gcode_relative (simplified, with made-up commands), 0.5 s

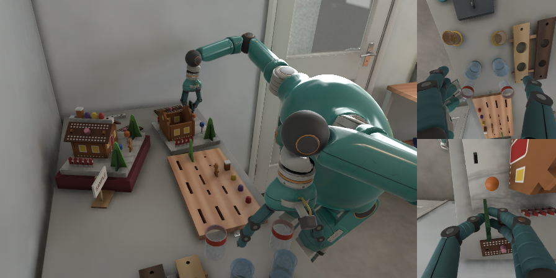R 445 -422 56, 5 1 -100, 96 28 5, 1, tips 0 -9 145, 12 9 147, -12 9 146. L 377 492 194, 1 0 -100, 100 -7 1, 126, tips 0 75 145, 12 -74 147, -12 -74 147. Base. Camera 593 865 652, -16 -85 -51, -99 17 3

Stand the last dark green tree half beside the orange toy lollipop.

T1 G91 G1 X0.1 Y0.3 Z-2.5 A0.0 B-0.5 C-0.7 S0.0
